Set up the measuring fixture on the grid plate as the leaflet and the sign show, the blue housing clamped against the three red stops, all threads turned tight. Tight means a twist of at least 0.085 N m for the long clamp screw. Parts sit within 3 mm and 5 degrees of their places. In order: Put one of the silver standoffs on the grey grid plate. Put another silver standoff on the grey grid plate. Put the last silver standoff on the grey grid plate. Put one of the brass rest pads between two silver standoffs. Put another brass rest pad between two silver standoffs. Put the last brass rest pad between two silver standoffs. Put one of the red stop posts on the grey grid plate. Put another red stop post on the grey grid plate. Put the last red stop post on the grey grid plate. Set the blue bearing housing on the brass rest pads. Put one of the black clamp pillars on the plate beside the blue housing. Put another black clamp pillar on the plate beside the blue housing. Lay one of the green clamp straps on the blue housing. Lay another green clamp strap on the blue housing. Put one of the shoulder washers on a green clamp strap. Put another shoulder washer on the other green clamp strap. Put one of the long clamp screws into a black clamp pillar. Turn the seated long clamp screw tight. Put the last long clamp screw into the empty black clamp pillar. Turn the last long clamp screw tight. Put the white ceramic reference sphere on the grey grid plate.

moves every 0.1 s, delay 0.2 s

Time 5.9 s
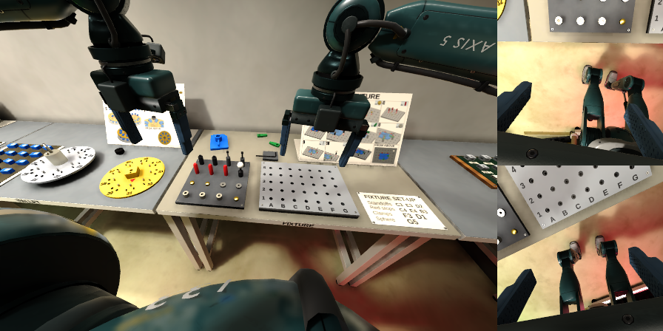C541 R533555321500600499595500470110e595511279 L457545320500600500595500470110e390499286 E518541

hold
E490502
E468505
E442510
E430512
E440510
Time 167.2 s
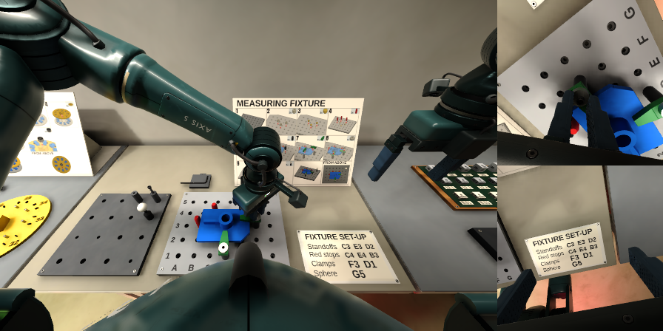C544 R576561306500600500600500501110e631529260 L505598308499600502441501419017e443502304 E500544

hold
L500500499500498500500
hold
L500500500
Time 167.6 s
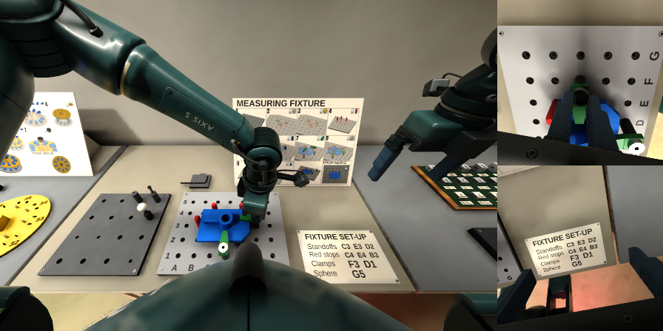C544 R576561306500600500600500501110e631529260 L505598308499600502478502402017e444500303 E500544

hold
hold
L500499501500500500483
hold
hold
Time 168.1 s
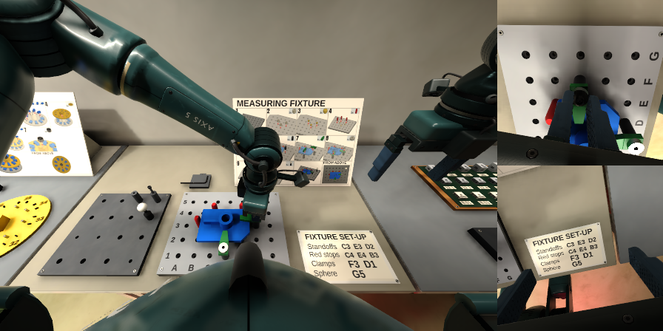C544 R576561306500600500600500501110e631529260 L505598308498600502479502402017e444500303 E500544

hold
L500500500500504500500
L500500500500524500500
L500500500500545500500
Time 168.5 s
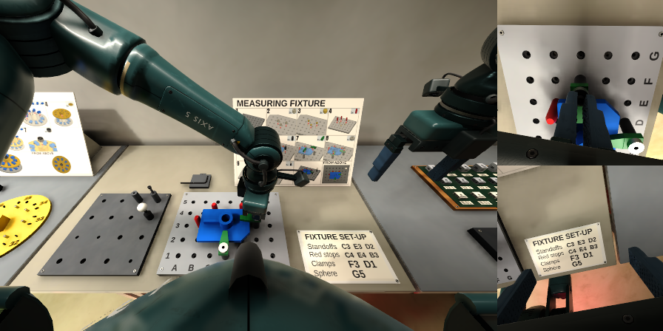C544 R576561306500600500600500501110e631529260 L505598308498600502479502402008e444500303 E500544

L500500500499555500500
L500500500499557501500
L500500500500558501500e494510505
L500500500500558501500
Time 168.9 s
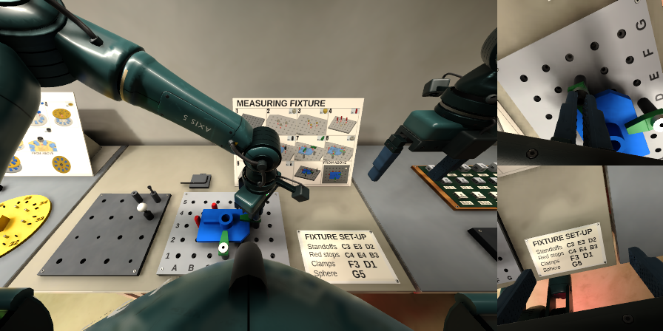C544 R576561306500600500600500501110e631529260 L505598308499600502432501427008e441504305 E500544

L500500500499558501500
L500500500499558501500
L500499500499558501500
L500499500499557501500e497507502
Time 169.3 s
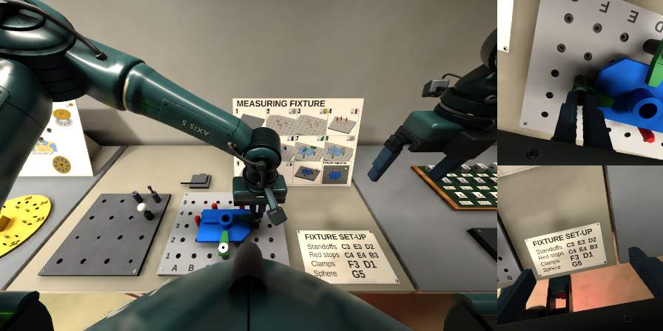C544 R576561306500600500600500501110e631529260 L505598308499600502400499502008e439509308 E500544

L500499500500558501500
L500499500500558500500
L500499500499558500500
L500499500499558501500
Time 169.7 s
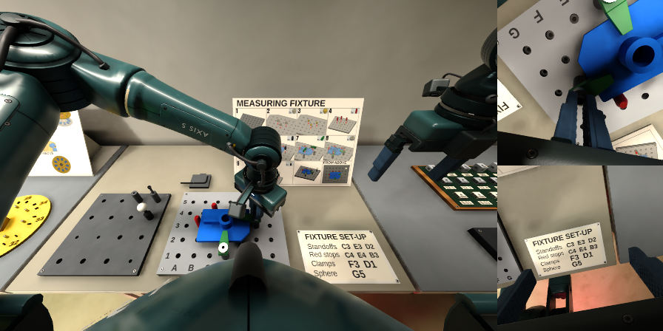C544 R576561306500600500600500501110e631529260 L505598308498600502436497577008e437513309 E500544

L500499500500558501500e498504501
L500499500500558501500
L500499501500558501500
L500499501499558501500
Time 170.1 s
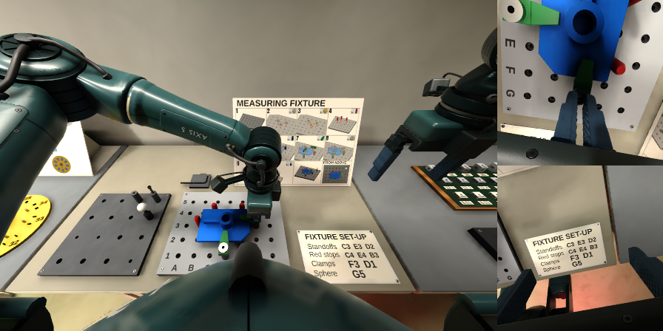C544 R576561306500600500600500501110e631529260 L505598308499600502514498599008e435517310 E500544

L500499501499558500500
L500499501500557500500e497505501
L500499501500558501500
L500499501500558501500
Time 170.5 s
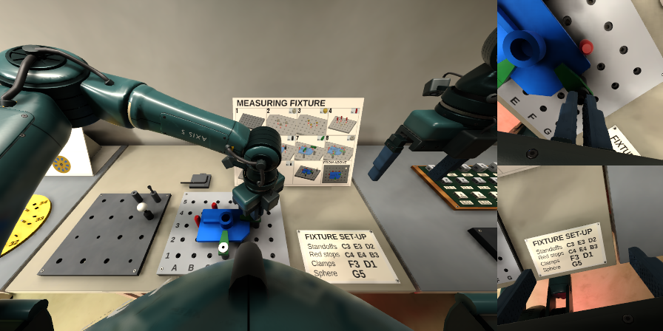C544 R576561306500600500600500501110e631529260 L505598308499600502584500555008e434521311 E500544

L500499501500558501500e500502500
L500499501500557501500
L500499501500558501500
L500499501500558501500
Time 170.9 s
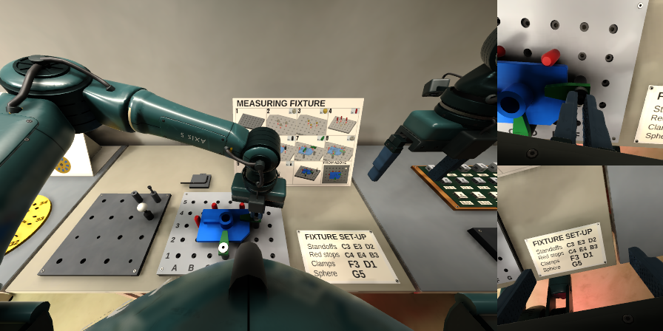C544 R576561306500600500600500501110e631529260 L505598308499600502597502474008e433522311 E500544

L501499501500558501500e499503501
L501499501500554501510
L501499501500534500508
L500500500500513500500
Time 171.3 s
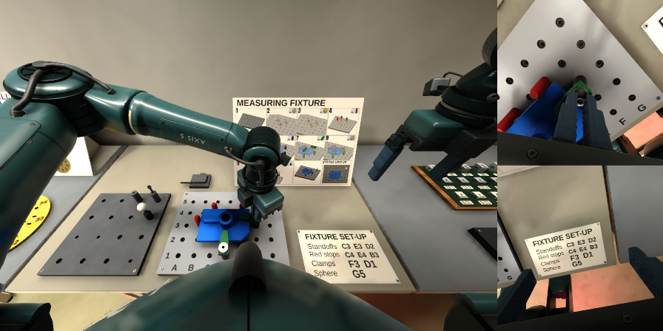C544 R576561306500600500600500501110e631529260 L505598308499600502544502410008e433525311 E500544

hold
L500500499500496500500
L500501499500477500500
L500501500500455500500e503493499
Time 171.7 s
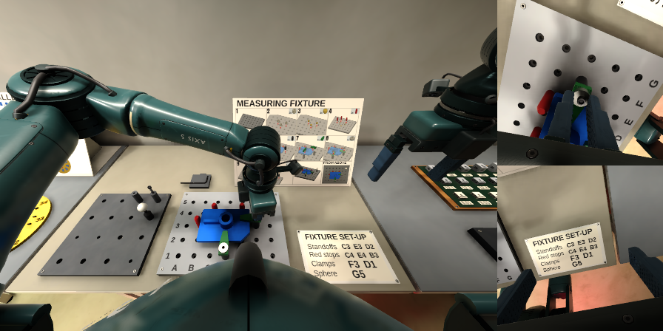C544 R576561306500600500600500501110e631529260 L505598309499600502516502401016e433525311 E500544

L500500500500444499500
L500499500501442499500
L499500500501443499500
L500500500500443499500
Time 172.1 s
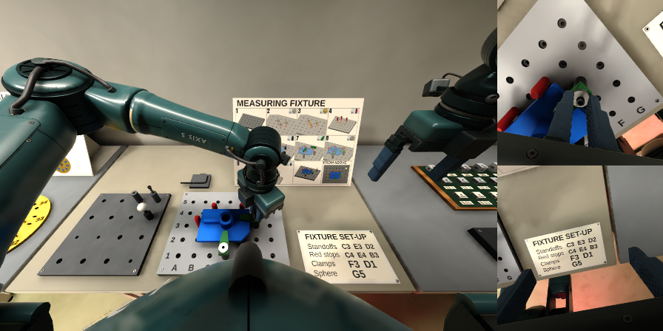C544 R576561306500600500600500501110e631529260 L505598308499600502572502431016e433523311 E500544

L500500500500442499500
L500500500500442499500e502494499
L500500500500443499500
L500500500500442500500
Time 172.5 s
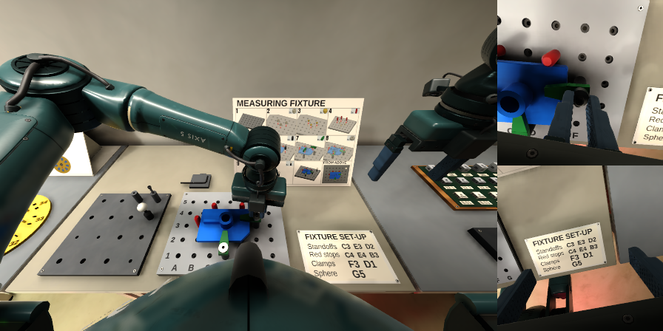C544 R576561306500600500600500501110e631529260 L505598308499600502600501497016e434522311 E500544

L500500500501442500500
L500500500501442499500e503491498
L500500499501442499500
L500500500500442499500
